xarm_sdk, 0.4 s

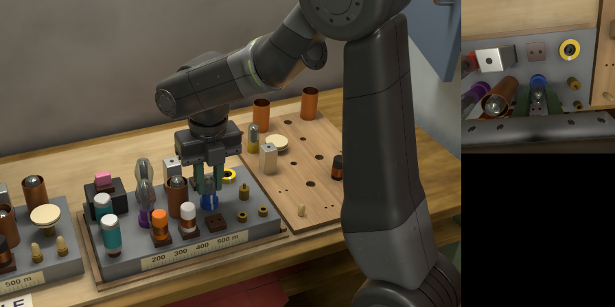R 468 96 902, 0 0 -100, -13 -99 0, 24. Base. Camera -268 468 1575, 70 -40 -59, -49 -87 1
arm.set_servo_cartesian([468.2, 96.1, 902.2, -180.0, -0.2, -7.3])
arm.set_gripper_position(183)
base.move(0.0, 0.0, 0.0)

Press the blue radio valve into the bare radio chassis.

arm.set_servo_cartesian([467.6, 95.6, 899.8, -179.9, -0.2, -7.3])
arm.set_gripper_position(268)
